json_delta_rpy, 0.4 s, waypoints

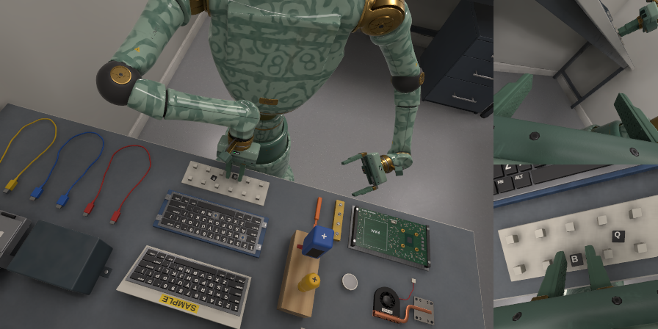R 387 -82 882, 33 -5 -94, -17 -99 0, 26. L 281 331 747, 46 -88 -9, -74 -44 51, 110. Base. Camera 786 -64 1658, -49 2 -87, -8 99 7

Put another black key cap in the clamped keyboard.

{"right": {"position": {"x": 0.1, "y": 0.0, "z": -0.8}, "grip": 0.00}, "left": {"position": {"x": -0.1, "y": 0.0, "z": 0.0}}, "base": {"forward": 0.1, "left": 0.0, "turn_left": 0.0}}
